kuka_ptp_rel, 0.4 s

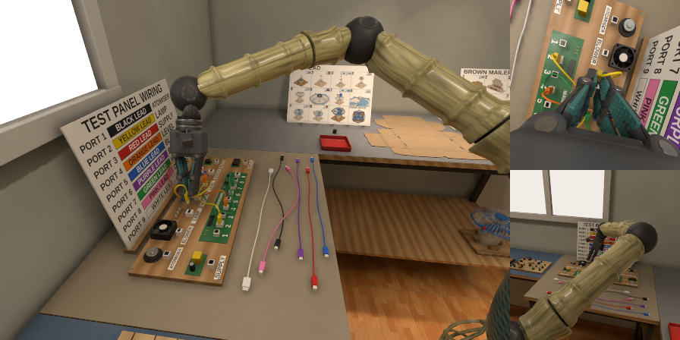R joints 123 36 49 82 -41 -66 -66, 856 -195 87, -3 35 -94, 100 5 -1, 7. Torso joints 458. Camera 599 305 462, 15 -85 -51, -98 -17 0

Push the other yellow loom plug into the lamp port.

PTP_REL {A1 -1.81, A2 0.14, A3 -0.54, A4 -0.94, A5 -0.08, A6 0.74, A7 -1.65}
GRIP(0.1)
